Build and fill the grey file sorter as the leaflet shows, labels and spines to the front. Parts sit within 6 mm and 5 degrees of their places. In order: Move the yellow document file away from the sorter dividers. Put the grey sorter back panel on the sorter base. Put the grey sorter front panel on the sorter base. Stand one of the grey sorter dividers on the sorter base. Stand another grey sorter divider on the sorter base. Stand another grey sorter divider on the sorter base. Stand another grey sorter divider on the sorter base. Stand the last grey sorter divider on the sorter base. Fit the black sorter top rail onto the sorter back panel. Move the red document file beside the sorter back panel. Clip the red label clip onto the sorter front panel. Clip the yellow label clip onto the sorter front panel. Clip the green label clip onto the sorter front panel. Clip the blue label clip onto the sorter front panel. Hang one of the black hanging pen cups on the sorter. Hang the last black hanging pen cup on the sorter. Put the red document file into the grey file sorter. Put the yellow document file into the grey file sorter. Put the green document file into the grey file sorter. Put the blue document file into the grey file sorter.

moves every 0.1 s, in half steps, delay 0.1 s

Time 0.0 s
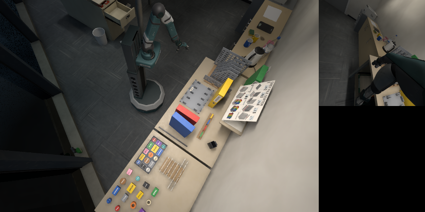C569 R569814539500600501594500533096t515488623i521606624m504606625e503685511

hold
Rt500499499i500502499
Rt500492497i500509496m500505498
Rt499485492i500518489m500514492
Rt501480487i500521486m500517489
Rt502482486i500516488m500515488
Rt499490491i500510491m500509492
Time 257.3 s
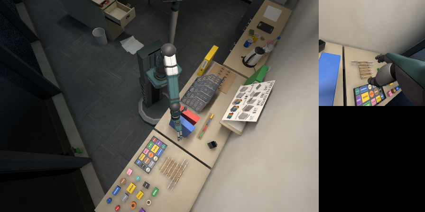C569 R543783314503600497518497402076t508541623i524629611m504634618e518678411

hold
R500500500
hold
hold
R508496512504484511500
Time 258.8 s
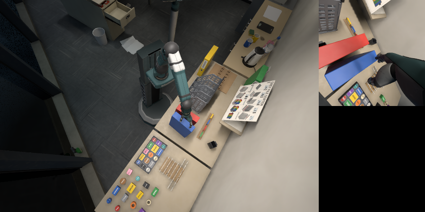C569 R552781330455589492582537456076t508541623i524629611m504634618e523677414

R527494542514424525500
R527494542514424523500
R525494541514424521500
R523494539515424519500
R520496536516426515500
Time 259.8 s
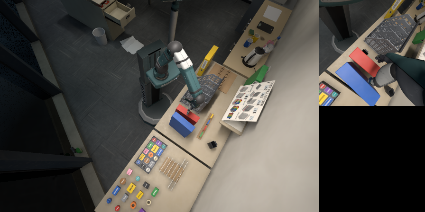C569 R564779347464580451547560564076t508541623i524629611m504634618e528677416

R500500500
R500502500500500500500
R502512502
R501526504
R501544504
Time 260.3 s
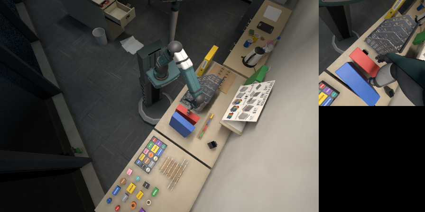C569 R564780348464580451547560564076t508541623i524629611m504634618e528678416

R502558502
R500562500
R498558500
R498550500
R496544497
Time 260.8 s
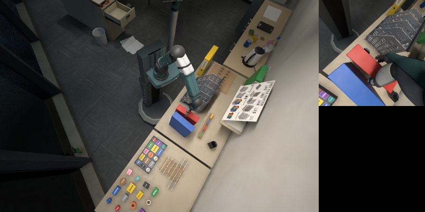C569 R565794348464580452547560564076t508541623i524629611m504634618e533681410

R497530495
R497516495
R496506497
R498502500
hold
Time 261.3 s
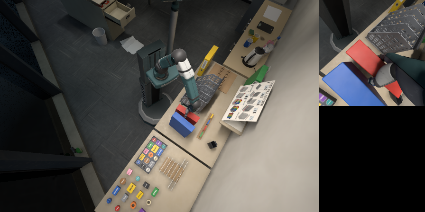C569 R564801347464580451547560564076t508541623i524629611m504634618e535683406

hold
Rt506519492
Rt506521491
Rt506520490
Rt508519488i500499501m500499500
Ri500496503m500497501
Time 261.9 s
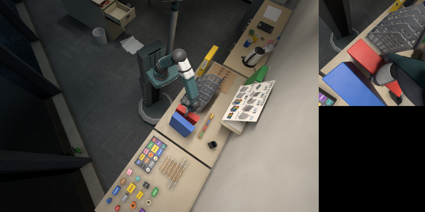C569 R564801347464580451547560564066t511552619i524631610m504634617e535683406

Rt508518489m500496502
Rt505517489i499495504m500495503
Rt502518489i499497502
Rm499495503
hold
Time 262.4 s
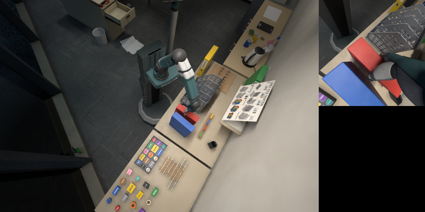C569 R564801347465580451547560564065t517553618i525632609m505633617e535683406

hold
hold
R500500500500500500500
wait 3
R500492500
R500484500
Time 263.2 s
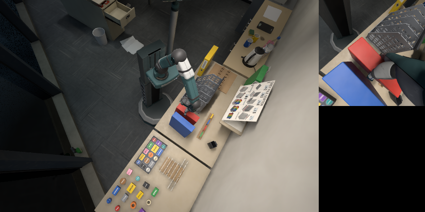C569 R564801347465580451547560565064t517554618i525631609m504633617e535683406

R500476500
R500476500
R500482500
hold
hold
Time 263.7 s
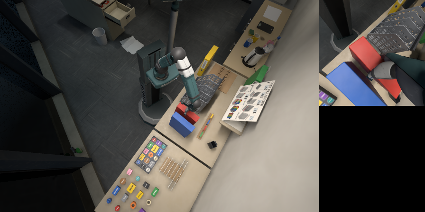C569 R564797347465580451547560565064t519554618i524632609m504633617e533682408

hold
R500488502
R500478502
R502466502
R502458500
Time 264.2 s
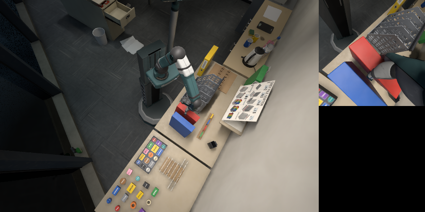C569 R564795347465580451547560565064t519554618i524632609m504633617e533681409

R502446500502498500500
R504436503
R506424503500496500500
R509414504500494500500
R515404505502492500500
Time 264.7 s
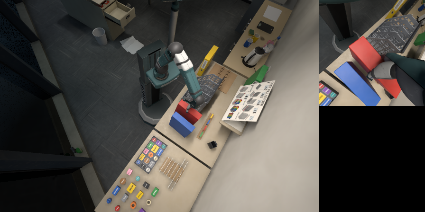C569 R565782347465580451546560565064t519554618i524632609m504633617e529678416

R519396506502490500500
R525394509500488500500
R531396510500484498500
R538400513500480500500
R544402514500476500500
